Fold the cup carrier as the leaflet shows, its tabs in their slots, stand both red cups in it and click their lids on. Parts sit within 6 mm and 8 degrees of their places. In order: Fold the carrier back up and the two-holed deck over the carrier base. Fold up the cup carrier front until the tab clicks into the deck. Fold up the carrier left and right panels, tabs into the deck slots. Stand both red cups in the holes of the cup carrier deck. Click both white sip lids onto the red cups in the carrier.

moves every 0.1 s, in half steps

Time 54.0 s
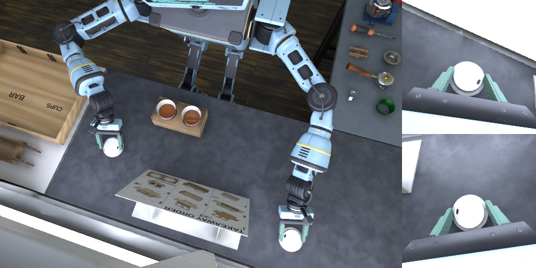C570 R393798350496582443400500507073e358743448 L570795258497564423400501505068e592736370

hold
R500502500500500500497
hold
hold
hold
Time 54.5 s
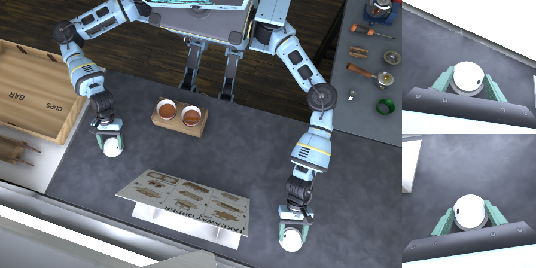C570 R393798350496582443400500507069e358743448 L570795258497564423400501505068e592736370

R501494498 L499486502
R501484498 L492466510502502501500
R503470502 L473454536500514500500
R508462507500498500500 L452458565500526500500e557468537
R520456513500482500500 L437468589500532500500e563470544
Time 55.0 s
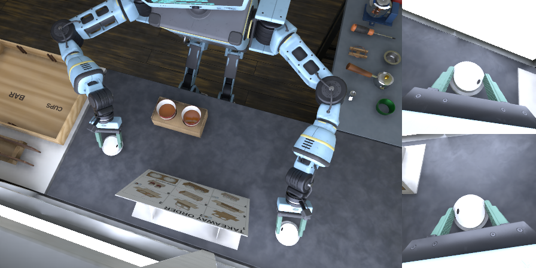C570 R394793351496582443400500506069e358741448 L564788266489564424401501515068e600731375

R532458520500466500500 L427476602500536500500
R542460528500458500500 L424480609502538501500
R550460533500454500500 L424480609502540501500
R553460536500450500500 L424482609500540500500
R555460537500450500500 L424482609500540500500
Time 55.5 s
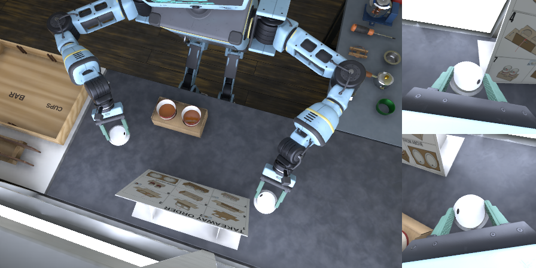C570 R406782358518582446405500468069e355737453 L545782294464564432412501547068e614728387

R554464539500450500500 L423480610502540501500
R554468539500450500500e497496505 L423480610502540501500e520492525
R554474539500452500500e499488502 L424480611502540501500e514492519
R554478539500452500500e503488495 L424482611502540501500e510494515
R552480538500450500500e501494494 L426482612500538500500
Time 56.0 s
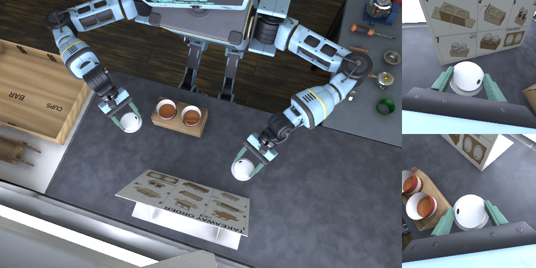C570 R420773369540582459429500429069e355734454 L524777324442565450435500576068e619727393

R549486539501450498500 L426482612500538500500
R549488539501450498500 L426480612502540501500e492488493
R548490541500452500500 L426480612502540501500
R545494539500454500500 L426482612500540500500
R541496537500458500500 L429482611500538500500
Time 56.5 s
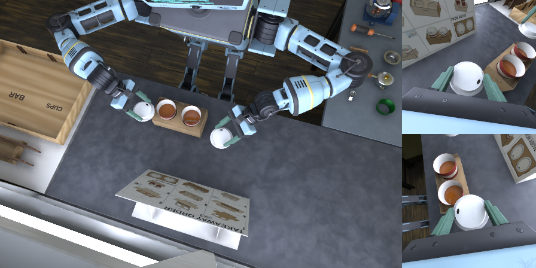C570 R434770380554582482468500405069e357734450 L504772354429565473466501594068e616724390

R536494529500464500500 L434482605502536501500
R528494525500470500500 L443484594502532501500e463478468
R520498518500478500500 L456488571502526501500e467476473
R514500512500486500500 L468492549502518501500
R508500507 L485496523
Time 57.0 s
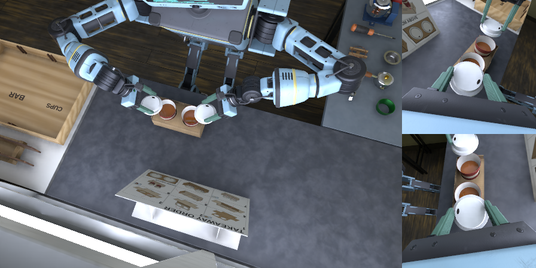C570 R441769386557582496493500400069e359735445 L490768376424565494491500600068e608719383

R503498502500498500500
hold
L500500500
hold
R503502499 L497502501
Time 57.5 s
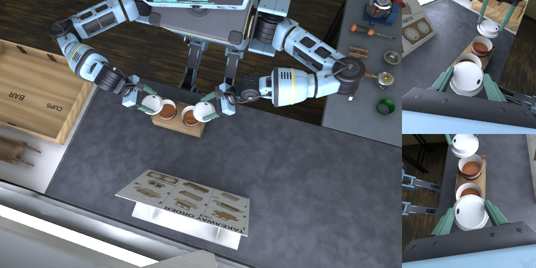C570 R441769386557582497494500400069e359735445 L490768377424565494492500600068e607719382

R517504498 L482502499
R537508495 L463504497
R550512493 L447506496
R554516493 L443508496
R539518496 L460514498
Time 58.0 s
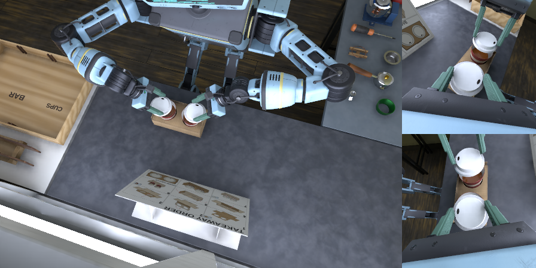C570 R451771385557582497494500400069e363736438 L480769376424565494492500600068e596718374

R519518499 L480516498
R507518499 L494516499
R503516499e500502500 L498514499
L500510500
R498502499 L502504501
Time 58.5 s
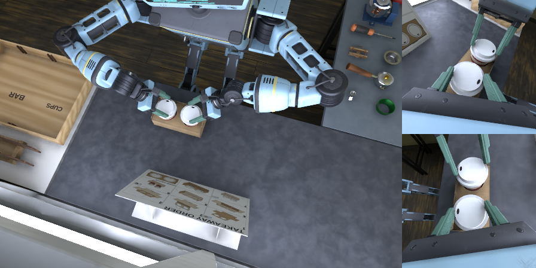C570 R454776384557582497494500400069e364737436 L477773376424565494492500600068e593721372

hold
L500500500
hold
R498504499 L500504500
R498510499 L500510500500502500497
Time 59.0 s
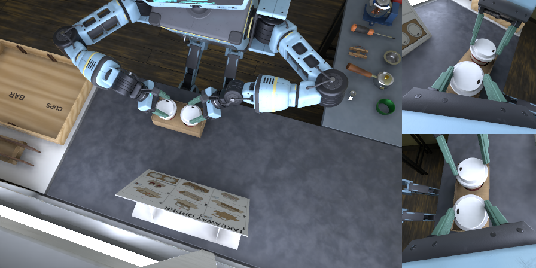C570 R454776384557582497494500400069e364737436 L477773376424565494492500600068e593721372

R500512500 L500512500
R498516499 L500518500
R498522499 L500522500
R498526499 L500524500
L500522500502500497507
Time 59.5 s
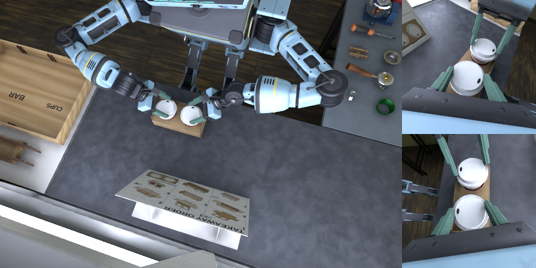C570 R454776384558581496494500400069e364738437 L477775376423563494493501600069e594723372

hold
hold
hold
hold
R498512499 L500510500
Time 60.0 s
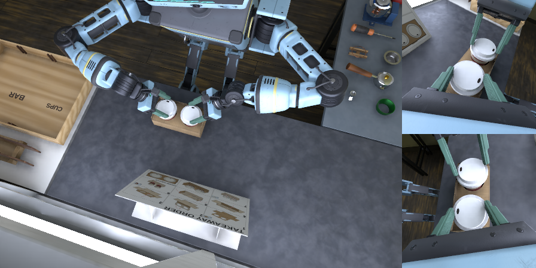C570 R454776384559581496494500400069e364738437 L477775376423563494493501600069e594723372

R496502500501500503516 L502504501503498495517
R497500501
R497500501
L500502500
R500496500 L503500499
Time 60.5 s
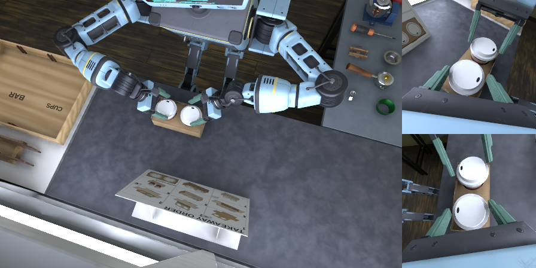C570 R453776385558582497494500400085e364738437 L477775376424565494492500600086e594722372

R497486501 L504490500e504482505
R493470501 L509472500
R486448501e493472508 L518452501
R478432502e495462509 L529438502
R471422502 L537432503
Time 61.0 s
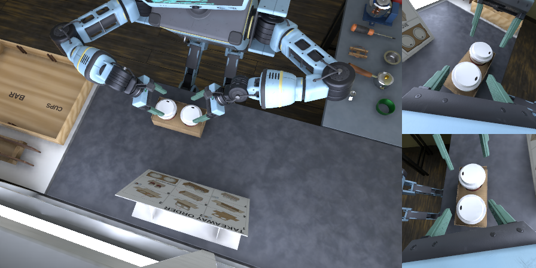C570 R450766385558582496493500400085e363733438 L482765376424565494492500600086e599715376

R469420503 L544428504e555492542
R467422502 L544432504e550514537
R470428501 L542440503e544524532
R476446503 L531454501e529516523
R485464503 L520468502e517522510
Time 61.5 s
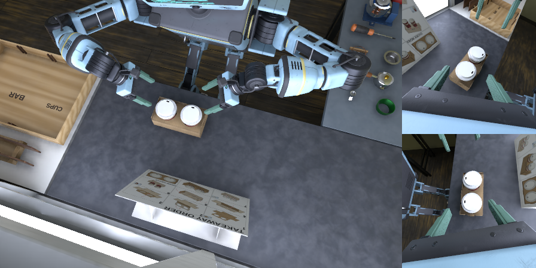C570 R442746385558582496493500400085e361725441 L493748377424565494492500600086e611717386

R491484500 L509484500e506520501
hold
R500500500
hold
hold
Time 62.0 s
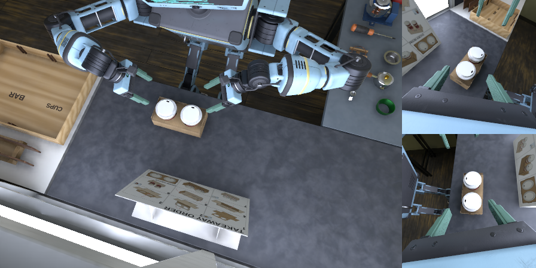C570 R441744385558582497493500400085e361724442 L494746378424565494492500600086e612719386

hold
hold
hold
hold
hold
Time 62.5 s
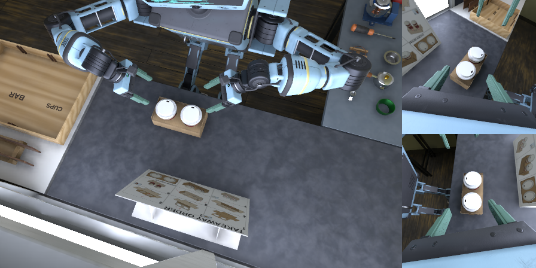C570 R441744385558582497493500400085e361724442 L494746378424565494492500600086e612719386

hold
hold
hold
hold
hold
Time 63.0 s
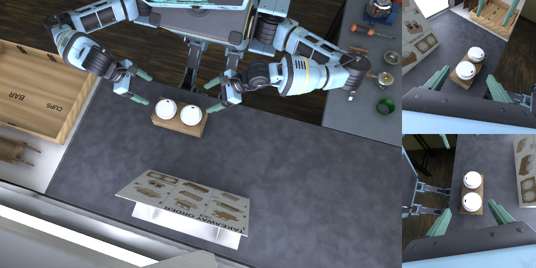C570 R441744385558582497493500400085e361724442 L494746378424565494492500600086e612719386

done
